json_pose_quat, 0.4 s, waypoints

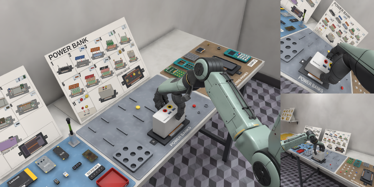R 529 -66 915, 0 0 -100, 98 19 0, 57, tips 20 16 148, 27 92 150, 5 92 150, -16 91 146. Base. Camera -53 497 1665, 62 -46 -64, -62 -79 -3
{"arm": {"position": [0.529, -0.066, 0.915], "rotation": [0.002, -0.637, -0.771, -0.001], "gripper": 0.057, "thumb": [0.020, 0.016, 0.148], "index": [0.027, 0.092, 0.150], "middle": [0.005, 0.092, 0.150], "ring": [-0.016, 0.091, 0.146]}, "base": [0.000, 0.000, 0.000]}

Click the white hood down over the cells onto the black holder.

{"arm": {"position": [0.528, -0.067, 0.936], "rotation": [0.001, -0.639, -0.770, -0.001], "gripper": 0.072, "thumb": [0.020, 0.011, 0.148], "index": [0.027, 0.102, 0.150], "middle": [0.005, 0.102, 0.150], "ring": [-0.016, 0.102, 0.145]}}
